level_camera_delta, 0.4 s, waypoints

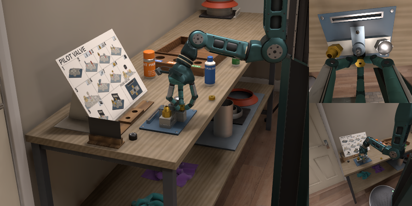R 75 718 1597, 1 100 0, 85 -1 53, 20, tips 0 -18 150, 16 9 151, -16 9 151. Base. Camera 1636, -1 40 91, 100 3 0

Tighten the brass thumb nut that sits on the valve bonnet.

R500499499500537501486t500507497i490494494m511494494 B500500500
